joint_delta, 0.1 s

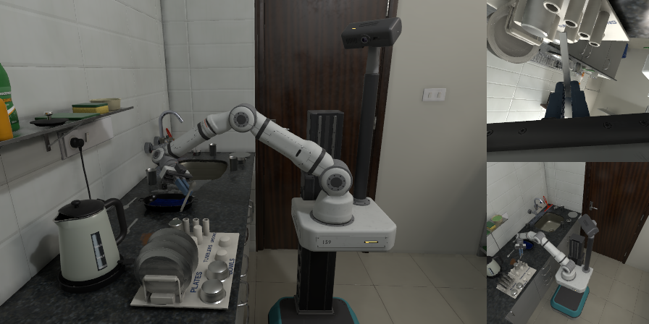R joints 99 52 70 44 112 15, 123 -538 1008, 74 56 -36, -67 63 -39, 9. Torso joints 468. Base. Camera 1129 -304 1419, -96 -3 -29, -3 100 -2

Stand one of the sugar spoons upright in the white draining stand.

R513501530581481629492 B500500500
